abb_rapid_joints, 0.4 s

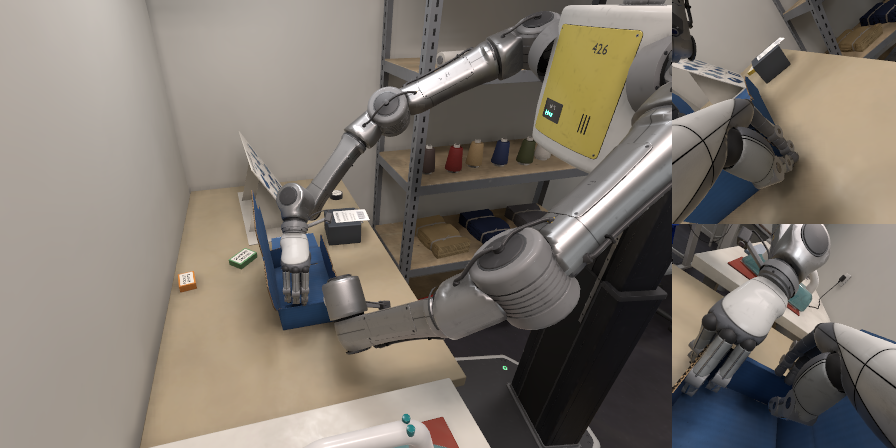R joints 67 16 -118 37 7 40 64, 685 27 87, 5 17 -98, 1 99 17, 27, tips 15 29 135, 25 75 136, 6 71 135, -11 72 131. L joints 50 30 -91 55 -37 33 79, 583 46 22, 1 -13 -99, -4 99 -13, 4, tips 19 -53 130, 27 -56 136, 7 -91 137, -13 -76 131. Torso joints 914. Base. Camera 643 725 700, -6 -86 -51, -100 7 0
T_ROB_R: MoveAbsJ [67.2,16.2,-118.4,37.0,7.3,40.2,63.8], vmax, fine, tool0;
T_ROB_R: g_MoveTo 27.1;
T_ROB_R: Set_thumb [15.0,29.3,134.5];
T_ROB_R: Set_index [25.0,74.6,136.0];
T_ROB_R: Set_middle [6.3,70.5,135.0];
T_ROB_R: Set_ring [-11.3,72.2,131.3];
T_ROB_L: MoveAbsJ [49.8,30.2,-90.9,54.9,-36.6,33.0,79.4], vmax, fine, tool0;
T_ROB_L: g_MoveTo 4.3;
T_ROB_L: Set_thumb [19.3,-52.9,129.8];
T_ROB_L: Set_index [27.1,-56.2,135.9];
T_ROB_L: Set_middle [6.5,-90.6,136.5];
T_ROB_L: Set_ring [-12.7,-75.9,131.3];
Set_torso [913.8];
Set_base [0.0,0.0,0.0];

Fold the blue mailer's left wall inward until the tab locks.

T_ROB_R: MoveAbsJ [66.4,14.5,-120.2,34.4,7.1,40.1,64.4], vmax, fine, tool0;
T_ROB_R: g_MoveTo 29.7;
T_ROB_R: Set_thumb [15.3,29.4,134.6];
T_ROB_R: Set_index [22.9,57.9,132.0];
T_ROB_R: Set_middle [6.3,91.5,139.9];
T_ROB_R: Set_ring [-11.3,72.4,131.4];
T_ROB_L: MoveAbsJ [54.0,35.0,-92.7,64.1,-38.6,31.0,85.9], vmax, fine, tool0;
T_ROB_L: g_MoveTo 0.0;
T_ROB_L: Set_thumb [25.0,-78.8,113.4];
T_ROB_L: Set_index [19.4,-33.2,124.3];
T_ROB_L: Set_middle [11.4,-90.8,134.6];
T_ROB_L: Set_ring [-12.7,-76.6,131.3];
Set_torso [912.8];
